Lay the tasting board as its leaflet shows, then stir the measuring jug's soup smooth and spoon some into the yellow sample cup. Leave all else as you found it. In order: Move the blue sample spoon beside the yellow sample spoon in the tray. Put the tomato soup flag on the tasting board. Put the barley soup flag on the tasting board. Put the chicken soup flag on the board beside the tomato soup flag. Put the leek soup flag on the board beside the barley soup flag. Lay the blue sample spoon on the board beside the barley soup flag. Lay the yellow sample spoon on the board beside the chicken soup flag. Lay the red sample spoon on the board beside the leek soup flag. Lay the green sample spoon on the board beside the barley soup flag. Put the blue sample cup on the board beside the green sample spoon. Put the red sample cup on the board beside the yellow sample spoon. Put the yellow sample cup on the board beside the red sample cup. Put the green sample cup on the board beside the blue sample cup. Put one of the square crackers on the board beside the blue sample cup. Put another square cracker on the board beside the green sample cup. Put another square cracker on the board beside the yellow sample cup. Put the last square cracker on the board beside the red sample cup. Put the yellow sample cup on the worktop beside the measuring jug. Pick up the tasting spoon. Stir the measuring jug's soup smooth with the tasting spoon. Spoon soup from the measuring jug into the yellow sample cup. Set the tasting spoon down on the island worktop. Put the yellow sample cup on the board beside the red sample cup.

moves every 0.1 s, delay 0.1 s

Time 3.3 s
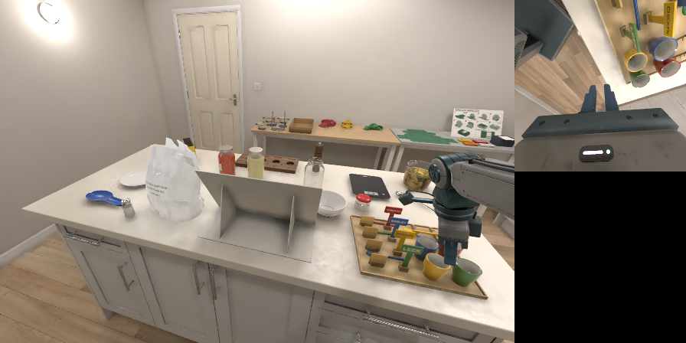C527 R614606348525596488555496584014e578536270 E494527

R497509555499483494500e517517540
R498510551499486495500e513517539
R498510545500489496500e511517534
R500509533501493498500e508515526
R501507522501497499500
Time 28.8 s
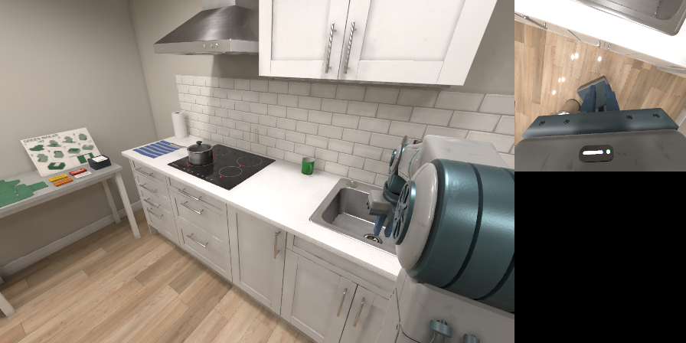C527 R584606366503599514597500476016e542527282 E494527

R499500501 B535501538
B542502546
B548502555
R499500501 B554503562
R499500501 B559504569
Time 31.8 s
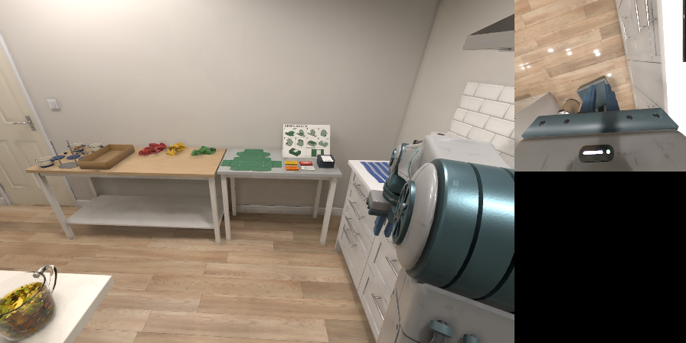C527 R584606366504599513597500476016e542527282 E494527

B538500509
B541500513
B544500516
B548500518
B551500520
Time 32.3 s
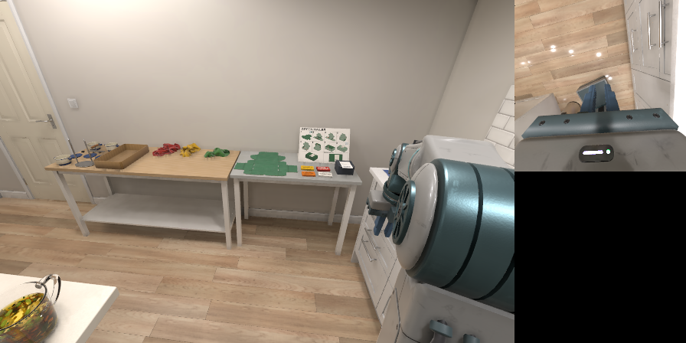C527 R584606366504599513597500476016e542527280 E494527

R499500501 B553500523
B556500525
B559500527
B561501530
B563501532
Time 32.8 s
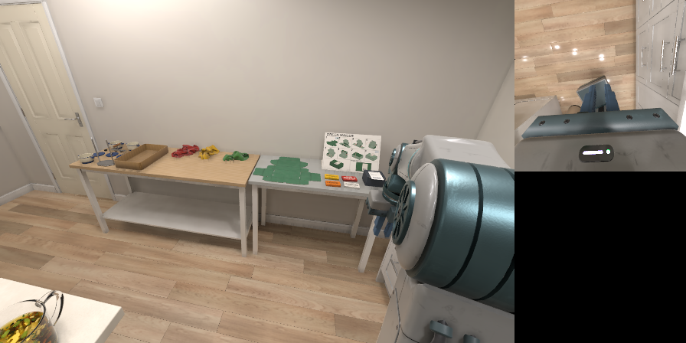C527 R584606366504599513597500476016e542527279 E494527

B566501533
B568501533
B569502536
B571502537
B572502536
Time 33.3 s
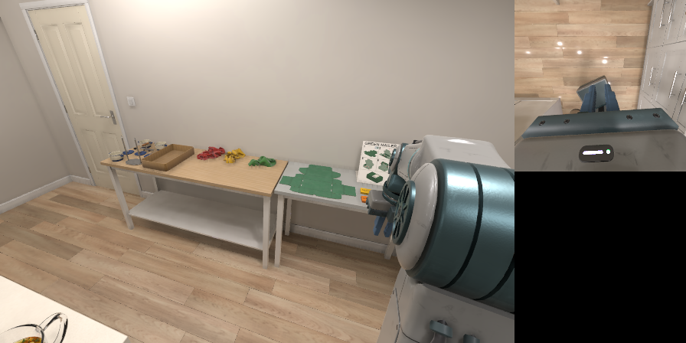C527 R584606366504599513597500476016e542527279 E494527

B573502536
B574502537
B575502538
B576503538
B576503538
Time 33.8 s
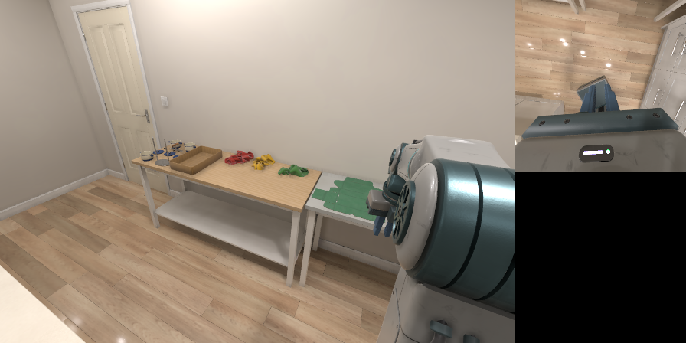C527 R584606366504599513597500476016e542527279 E494527

B576503537
B576502536
B575503536
B574503537
B574503537
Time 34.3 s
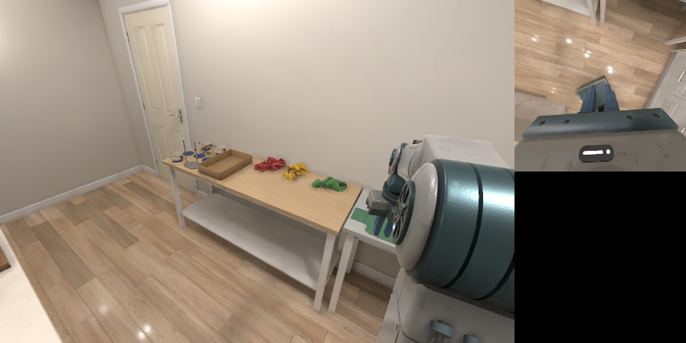C527 R584606366504599513597500476016e542527279 E494527

B573502534
B572502534
B571502535
B569503535
B567502533
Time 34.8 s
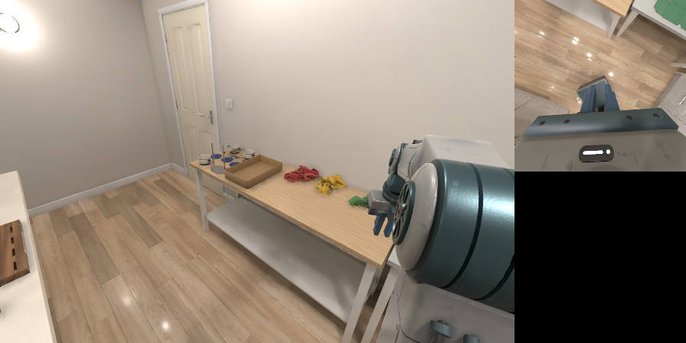C527 R584606366504599513597500476016e542527279 E494527

B565502530
B563502529
B560502530
B558502528
B556502527
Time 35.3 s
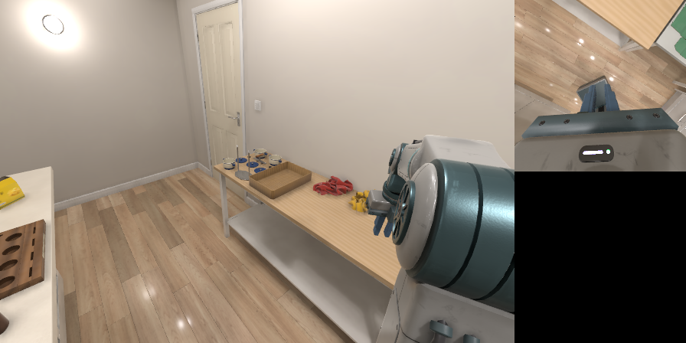C527 R584606366504599513597500476016e542527280 E494527

B553502525
B549502523
B546501521
B543501520
B540501519
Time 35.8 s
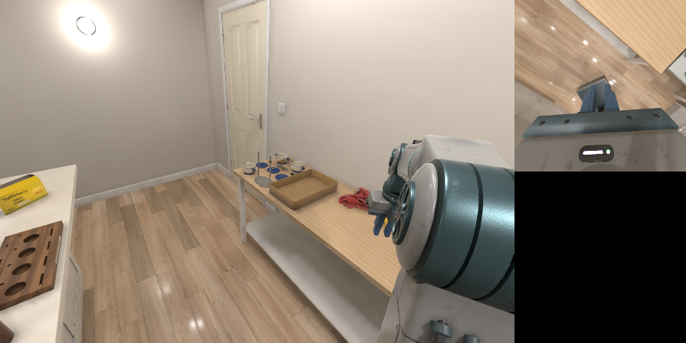C527 R584606366504599513597500476016e542527283 E494527

B537501518
B533501515
R501500499 B529501513
B526501511
B522501508
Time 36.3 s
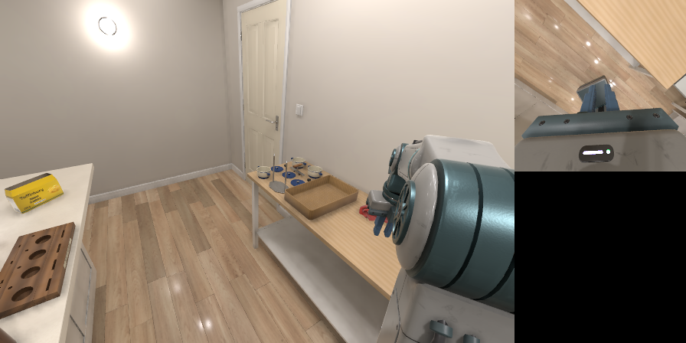C527 R584606366504599513597500476016e542527281 E494527

B518500506
B514500505
B510500505
B505500505
B502500504
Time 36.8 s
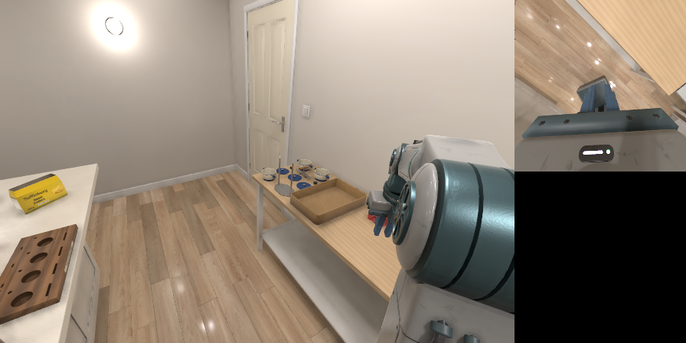C527 R584606366504599513597500476016e542527282 E494527

B502500507
B506500513
B510501522
R499500502 B513501528
B517501534
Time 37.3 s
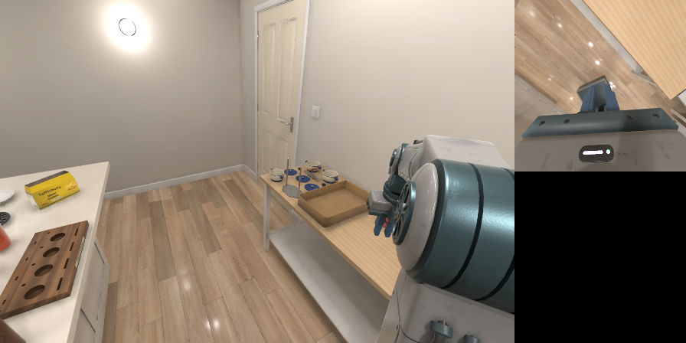C527 R584606366504599513597500476016e542527282 E494527

B520501540
B524501547
R499500500 B527502552
B529502558
B531502563
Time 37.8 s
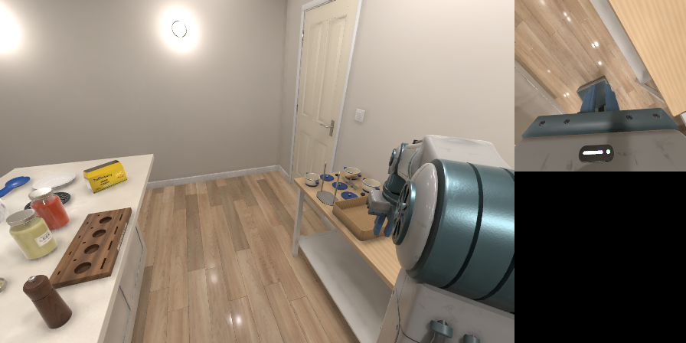C527 R584606366503599513597500476016e542527281 E494527

B534502567
B536503573
R499500501 B537503577
B538503579
B539503580
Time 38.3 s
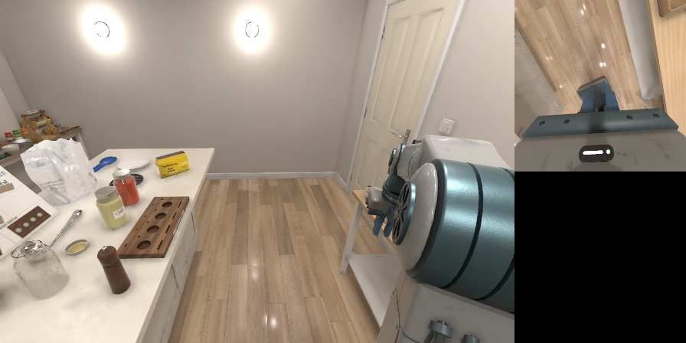C527 R584606366504599513597500476016e543527281 E494527

B540503582
B540504583
B539504582
B538504580
B538503576
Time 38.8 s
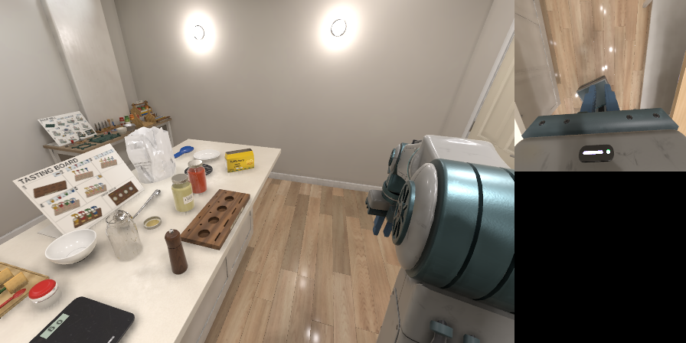C527 R584606366504599513597500476016e543527280 E494527

B537503573
B535503570
B532503567
B530503561
B527502554
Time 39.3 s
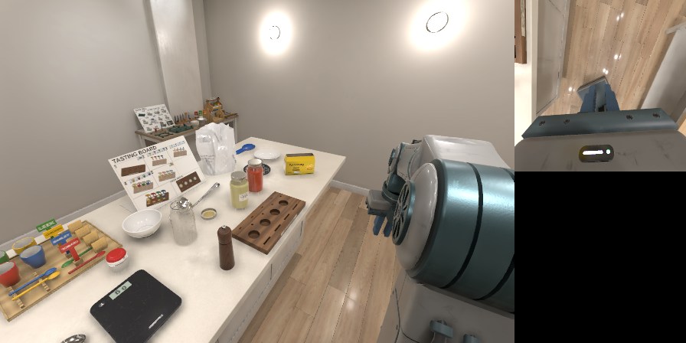C527 R584606366504599513597500476016e543527281 E494527

B525502547
R501500499 B522502541
B518502535
B515501527
B511501520
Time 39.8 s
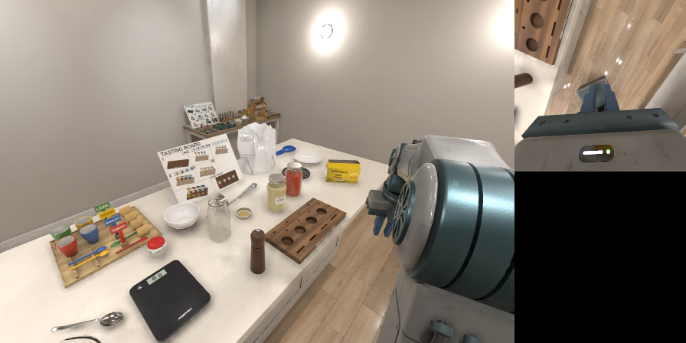C527 R584606366504599513597500476016e542527282 E494527

B507501514
R501500499 B504501508
hold
hold
hold
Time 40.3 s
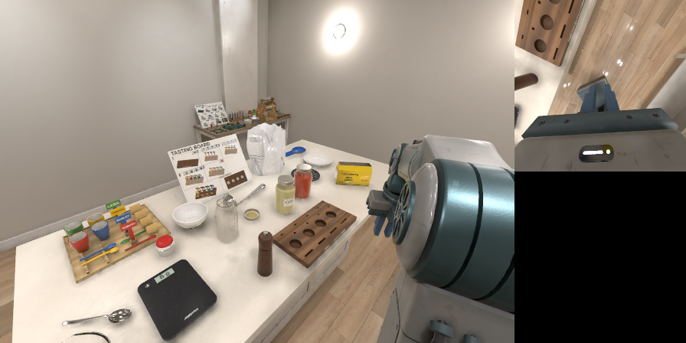C527 R584606366504599513597500476016e542527283 E494527

hold
hold
hold
hold
hold
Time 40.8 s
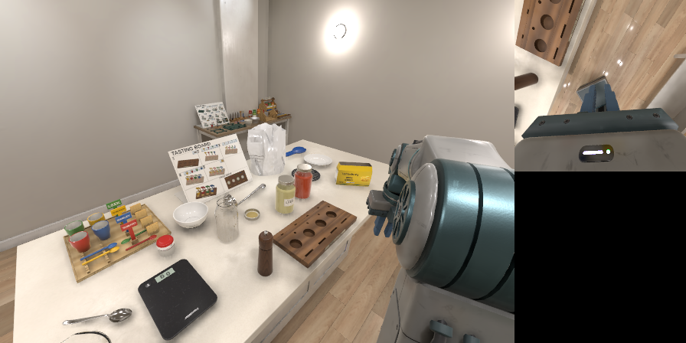C527 R584606366504599513597500476016e542527283 E494527

B500500501
B503500510
B507500526
B512500543
R498500501 B515501553
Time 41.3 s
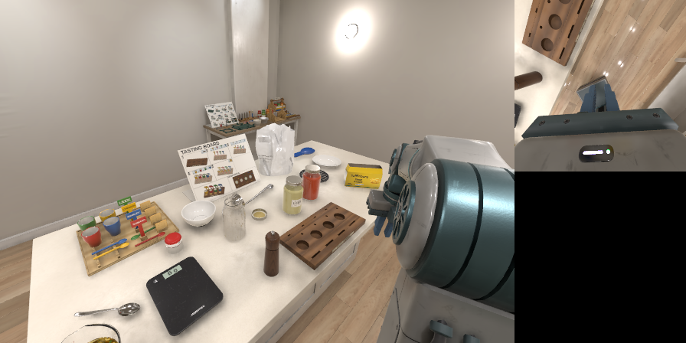C527 R584606366503599513597500476016e542527282 E494527

B516501557
B515501554
R500500500 B513500546
B509500534
R501500500 B505500518
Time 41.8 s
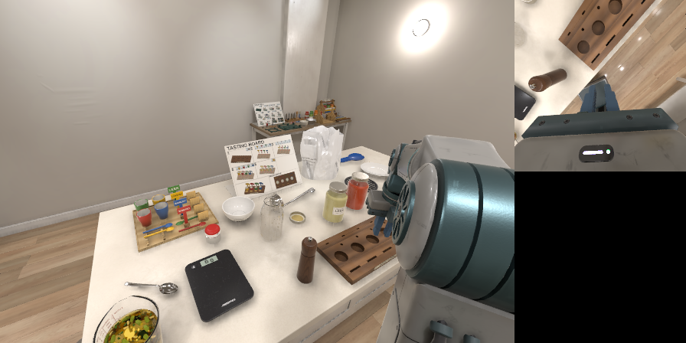C527 R584606366504599513597500476016e542527282 E494527

B504500511
R502500499 B509500519
R500500500 B519501537
B528501551
R498501502 B533501556
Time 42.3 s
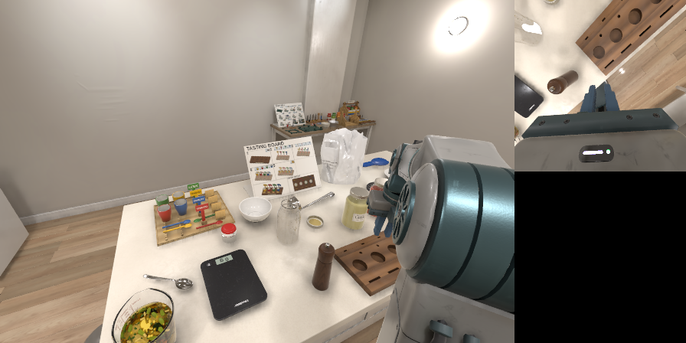C527 R584606366503599514597500476016e542527282 E494527

R499500501 B536502560
B537502564
B535502560
B530501550
B522500538
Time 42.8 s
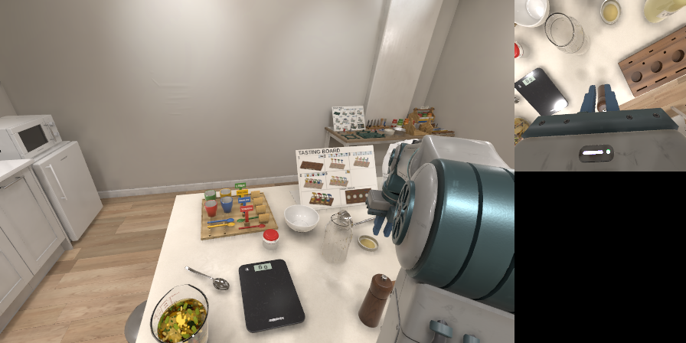C527 R584606366504599513597500476016e543527281 E494527

R501500498 B514500523
B505500510
R502499499
hold
R500500500
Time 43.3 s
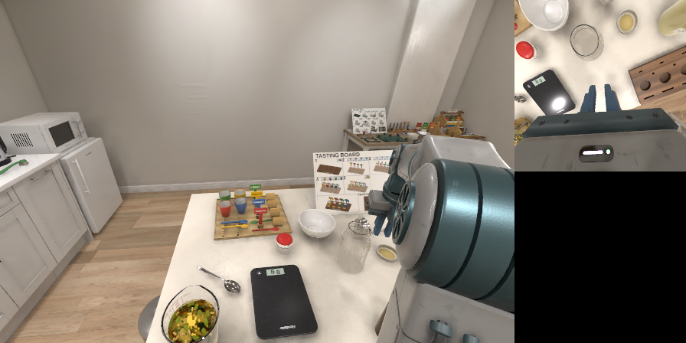C527 R584606366504599513597500476016e542527283 E494527

hold
hold
hold
hold
hold
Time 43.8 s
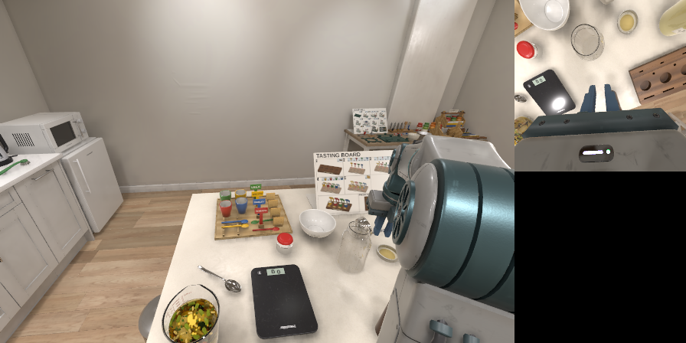C527 R584606366504599513597500476016e542527283 E494527

hold
E497503
E480518
E454542
E434561
E433563
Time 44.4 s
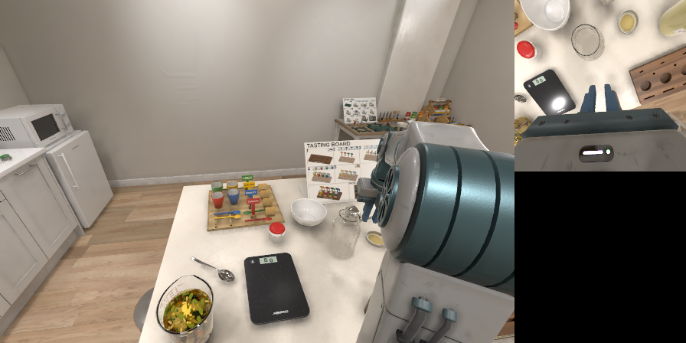C531 R574604373503599514599500484016e538526286 E490531

E453544
hold
hold
hold
hold
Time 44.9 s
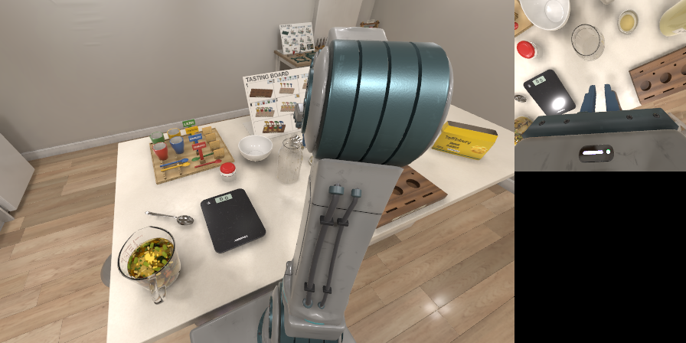C543 R537600388499599514600500507016e523521296 E476544

hold
hold
R492499505499502500500
R482497510498504501500
R471499516497507501500
R464502519495511502504
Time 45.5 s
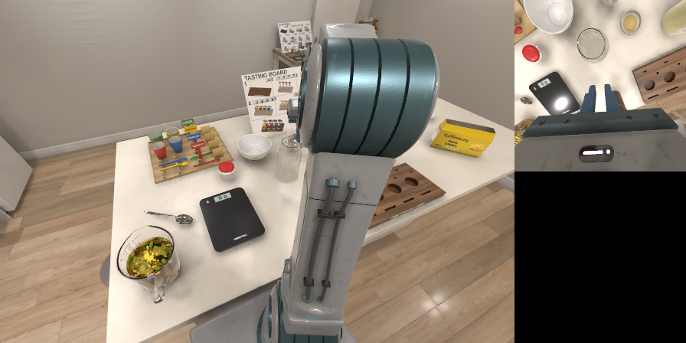C544 R532599391499599512600501503016e522522298 E476544

R458506522494516502500
R454510524493519502500
R452512524493520501500
R451513523493520501500
R451513522494520500500
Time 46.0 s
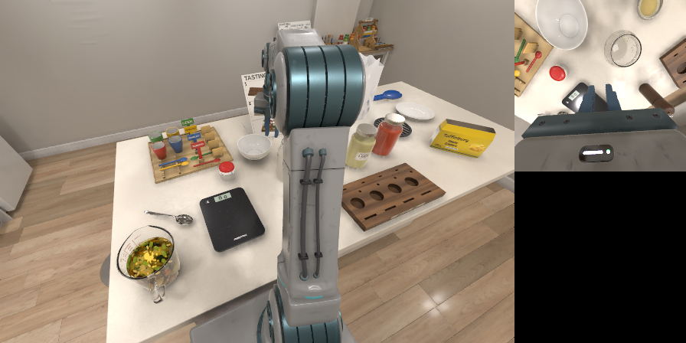C544 R508603403498600500596501471020e516527315 E476544

R452514522495520499500
R452514522496519498500
R451514521497519498500
R451515520498519497500
R451516520499518497500
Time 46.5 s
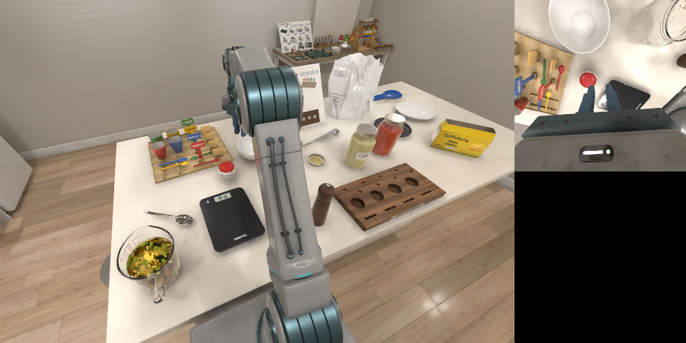C544 R481611415500600492579495438020e503539333 E476544

R451516520501518498500
R451517520502518498500
R452517519503517499500
R453519519505515500500
R458519517506512500500
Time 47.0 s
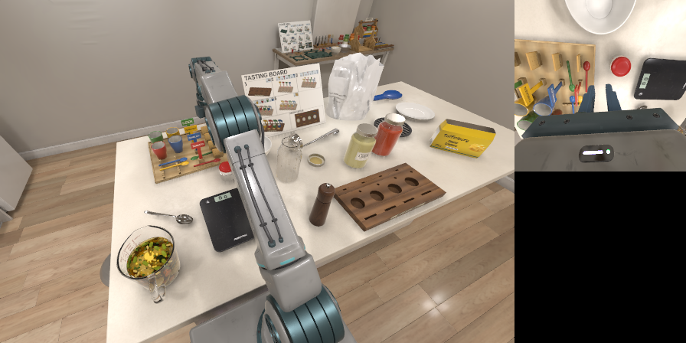C544 R454620425501600494554494416020e488558346 E476544

R464518514505508501500
R474515511503505501500
R484511508502502501500
R492506504
hold
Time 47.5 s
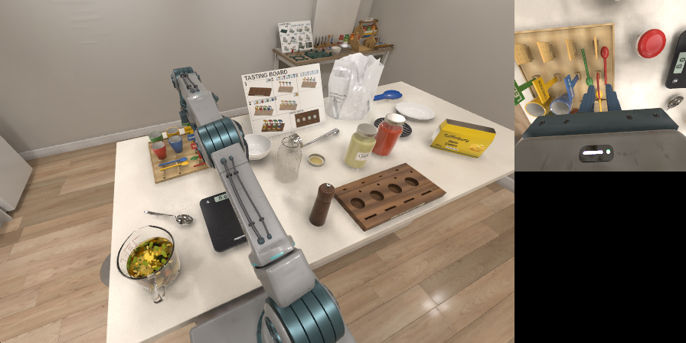C544 R439628431500600500544500410020e478574353 E476544

hold
hold
hold
R499502500500501500500
R498505501
R498508501501501500500
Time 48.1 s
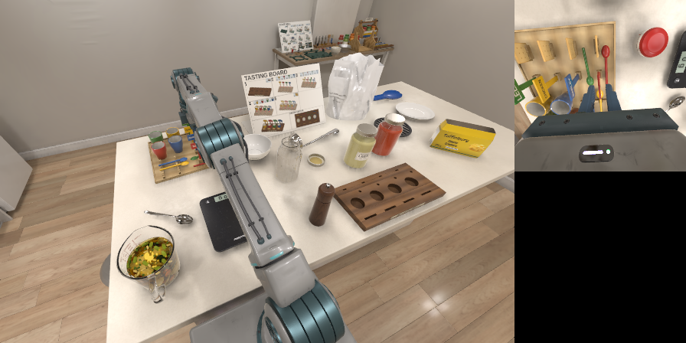C544 R439628431500600500544500410020e478574353 E476544

R498511500
R498512499
R499513500
R499512500
R500509500
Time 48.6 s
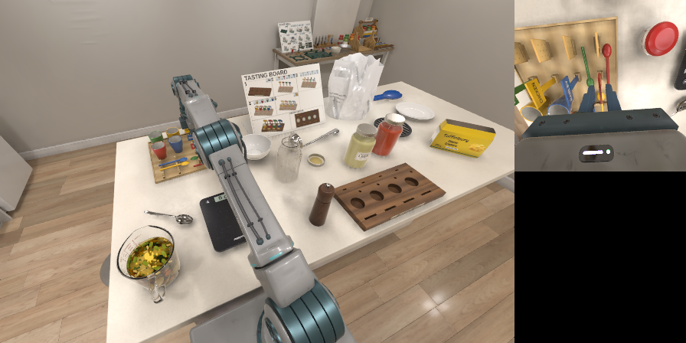C544 R438635431500600500543501410020e477574352 E476544

R500505500
R500502500500501500480
R500500500
R500500500500500500500
R500500500
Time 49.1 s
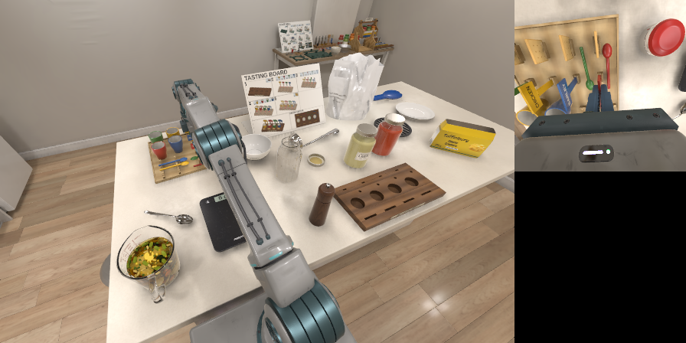C544 R438637431500600500542501409003e477575352 E476544

R500499500
R500495500
R500490500
R502484500
R504480501
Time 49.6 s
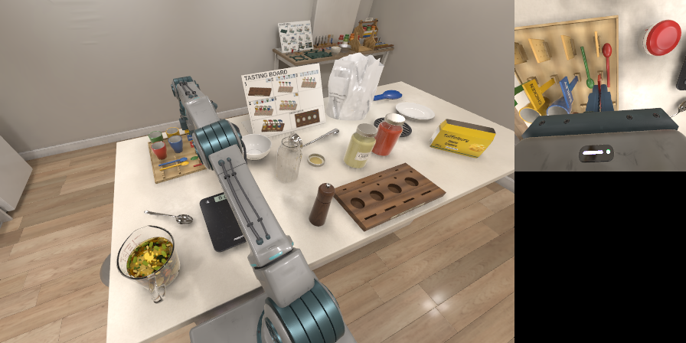C544 R438634431500600500542500409003e477575352 E476544

R511475502
R520474504
R532475506
R542479507
R550483508
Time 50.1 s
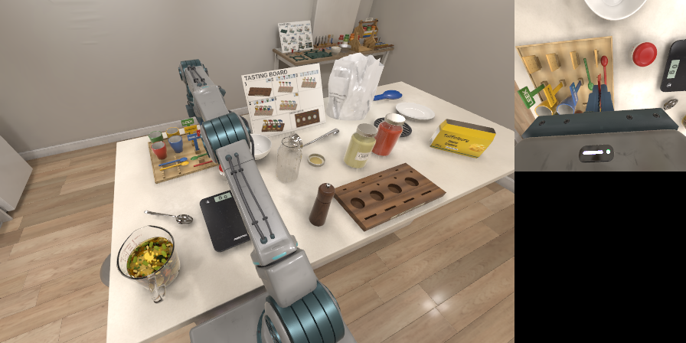C544 R449621434500600501542501409003e482571353 E476544

R554487507
R556492506
R557494505
R558496504
R558498502
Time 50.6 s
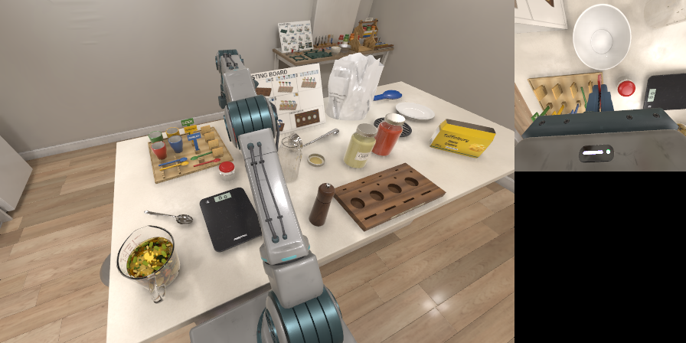C544 R478616437500600501542501409003e496560351 E476544

R557499500499501500500
R557499498
R557500496
R557501494
R557502492
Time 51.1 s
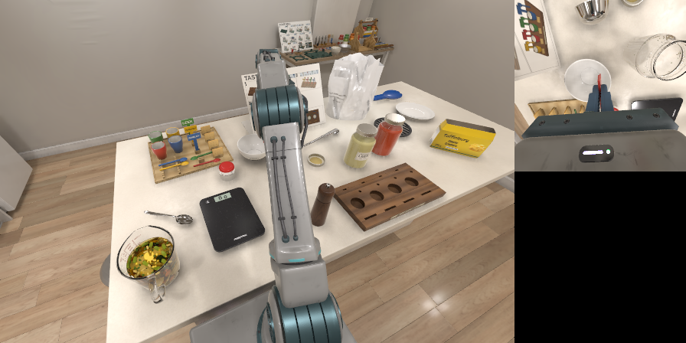C544 R510616437499600500542500409003e509553349 E476544

R557503490
R556503488
R555503486
R554504484
R554505481
